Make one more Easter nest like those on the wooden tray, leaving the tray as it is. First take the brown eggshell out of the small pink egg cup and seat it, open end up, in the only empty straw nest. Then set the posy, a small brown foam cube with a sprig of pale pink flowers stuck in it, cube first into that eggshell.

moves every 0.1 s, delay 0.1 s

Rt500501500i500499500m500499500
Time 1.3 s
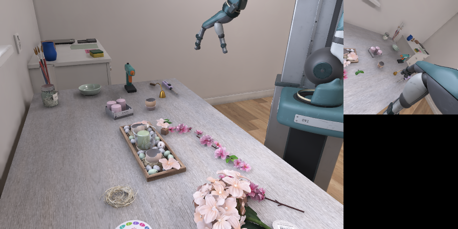C525 R536546493500600499420500560096t515488623i521606624m504606625e629466430

R495502501500499500500t500512501i500488501m500488500
R486505502500498500500t500511501i500486501
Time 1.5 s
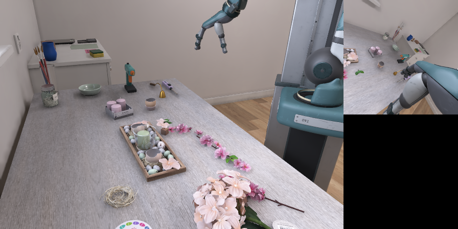C525 R536546494499600499420500560096t515489623i521604625m504605625e629466430

R474511505500497500500t500514501i500487500m500488500
R463515507500496500500t500502500i500499500m500499500
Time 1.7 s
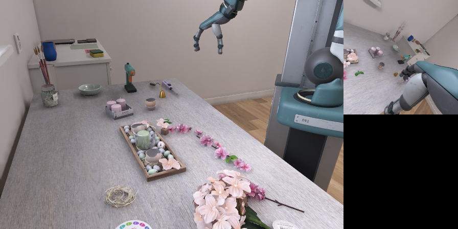C525 R531548495500600499419500558078t515500624i521591625m504594625e624465434

R455518508500495500500t500513501i500494501m500496500
R450520508500495500500t500504500i500497500m500495500
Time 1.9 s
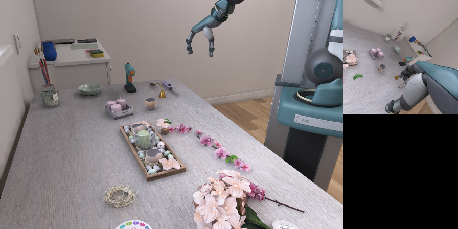C525 R524551496500600499417500556076t515502625i521592625m504594625e620465436

R448521508500495501500m500495500
R448521509501495501500t500501500m500499500
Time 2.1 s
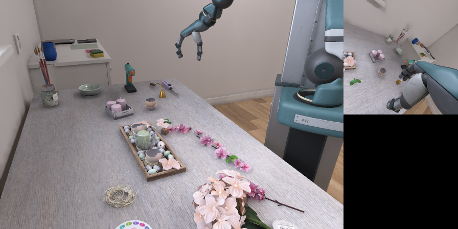C525 R511556498501600499415501552066t515507625i521587626m504589625e606465446

R448522508501496501500t501517499i500490500m500494500
R449524508500496501500t500500499i500499500m500499500
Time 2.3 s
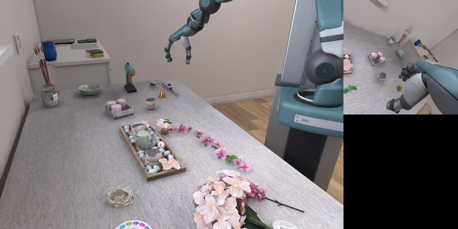C525 R501561500500600500413501550061t515511625i521585625m504588625e596468451

R451527508500497501500i500502500m500499500
R454531508501497501500
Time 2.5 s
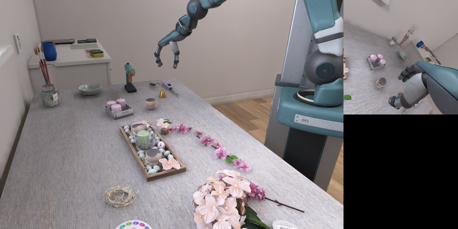C525 R491566502501600499412501548060t515511624i521585626m504587625e586472455

R460536506501497501500t500495500
R468540505
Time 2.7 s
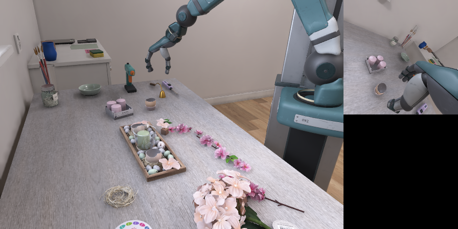C525 R482574504501600500411501545065t515507624i521587625m504587625e577476459

R479539503500499501500
R489533501
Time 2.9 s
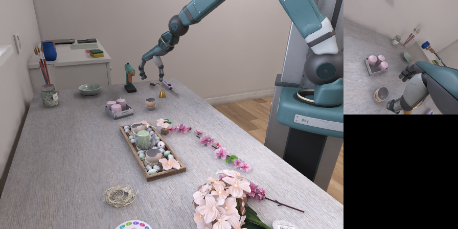C525 R478580504501600500411501545066t515506624i521587625m504587625e573479461

R496522500
hold
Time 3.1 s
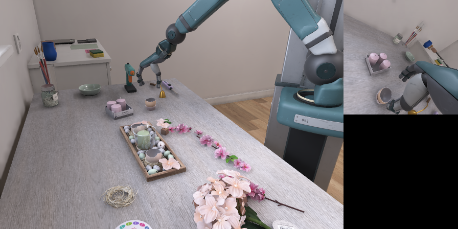C525 R476587505500600500411500545066t515506624i521587625m504587625e569483463

hold
hold
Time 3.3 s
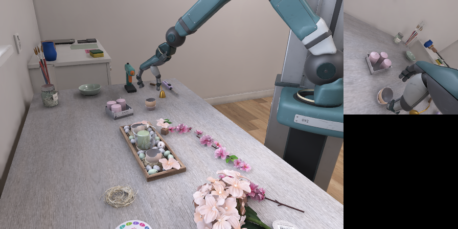C525 R476588505500600500411500545066t515506624i521587625m504587625e568484463

R500501500
R500507500
R500514500
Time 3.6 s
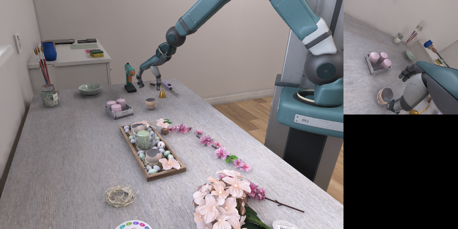C525 R476588505500600500411500545066t515506624i521587625m504587625e567484464

R501522501
R500526501
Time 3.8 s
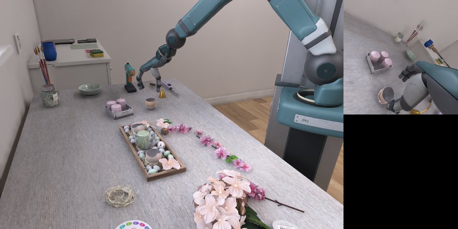C525 R476591505500600500411500545066t515506624i521587625m504587625e567485464

R500525500
R500522500
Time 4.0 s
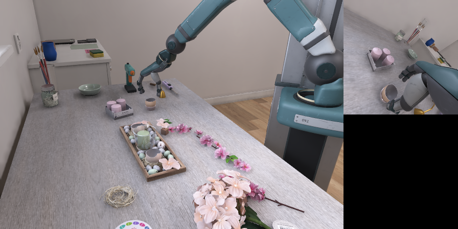C525 R476597505500600500411500545066t515506624i521587625m504587625e563488466

R500518500501499500500
R500514500
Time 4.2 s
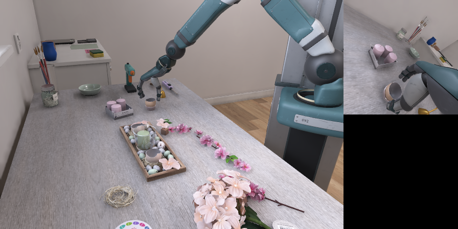C525 R476602505500600500411500545066t515506624i521587625m504587625e562490467

R500508500500500500500
hold
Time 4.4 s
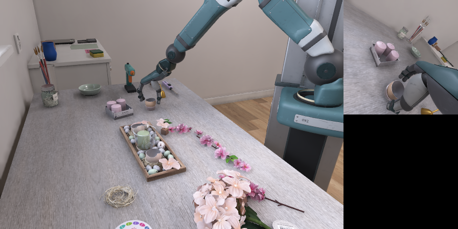C525 R476604505500600501410500544066t515506624i521587625m504587625e561491467

hold
Rt500506500i500495500m500495500
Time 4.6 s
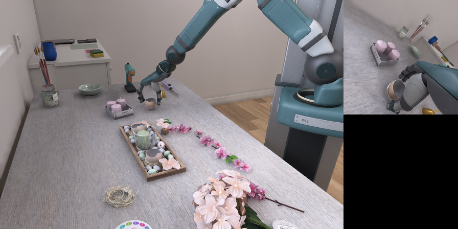C525 R476605505500600500410500544066t515506624i521587625m504587625e561491467

hold
Rt500506500m500495500
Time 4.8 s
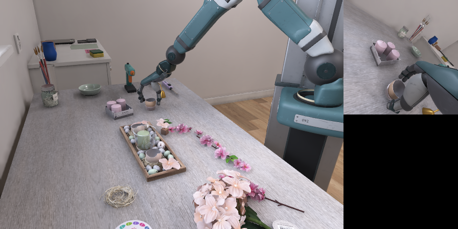C525 R476605505500600500410500544061t515508624i521585625m504585625e561491467

Rt500505500i500495500m500495500
Rt500505500i500495500m500495500
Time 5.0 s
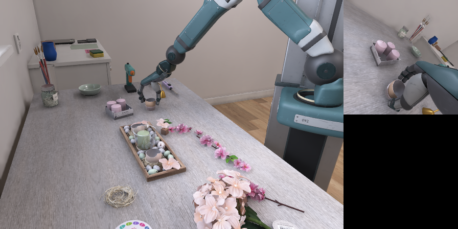C525 R476604505500600500410500544055t515512624i521582625m504582625e561491467

Ri500495500m500495500
Rt500504500i500495500m500495500
